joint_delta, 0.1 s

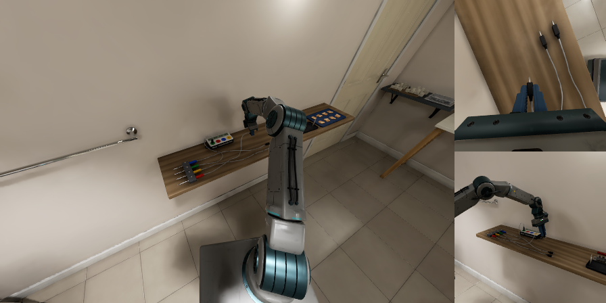R joints 19 53 24 65 -37 57 -79, 749 -119 95, 19 -21 -96, -98 -5 -18, 11. Torso joints 571. Base. Camera 5 139 686, 71 -9 -70, -13 -99 0

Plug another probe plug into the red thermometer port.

R533493562508604489539489 B500500500
